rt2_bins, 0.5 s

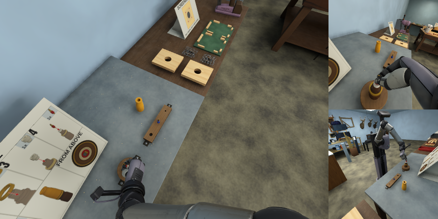R 546 -201 122, 59 0 -81, 1 -100 0, 0, tips 12 33 105, 14 44 106, 5 37 53, -9 36 47. Base. Camera 401 -162 689, 21 -45 -87, -88 -48 4

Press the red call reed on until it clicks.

0 128 128 126 128 128 128 255 128 128 128 128 128 128 128 128 128 128 129 128 128 128 128
